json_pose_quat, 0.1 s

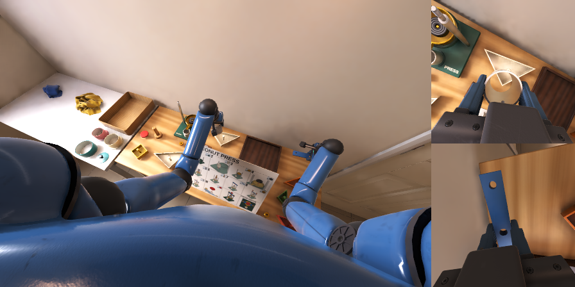R 525 -475 105, 27 -16 -95, -94 15 -29, 28. L 596 84 213, 38 -9 -92, 4 -99 12, 59. Base. Camera 96 10 862, 49 8 -87, 15 -99 0
{"right": {"position": [0.525, -0.475, 0.105], "rotation": [0.053, -0.634, 0.757, -0.149], "gripper": 0.028}, "left": {"position": [0.596, 0.084, 0.213], "rotation": [0.054, 0.980, 0.030, 0.191], "gripper": 0.059}, "base": [0.000, 0.000, 0.000]}

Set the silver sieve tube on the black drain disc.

{"right": {"position": [0.521, -0.474, 0.120], "rotation": [0.061, -0.632, 0.754, -0.170], "gripper": 0.020}, "left": {"position": [0.596, 0.084, 0.214], "rotation": [0.055, 0.980, 0.030, 0.190], "gripper": 0.051}}
